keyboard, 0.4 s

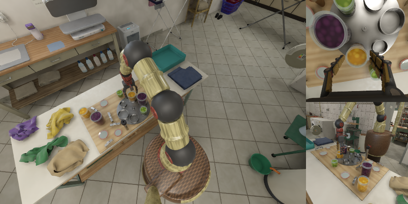R -194 895 631, 0 100 0, -87 0 -48, 88. Camera 1003, 0 85 52, 100 0 0

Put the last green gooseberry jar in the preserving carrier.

> a22 r32 w8 q4 x7
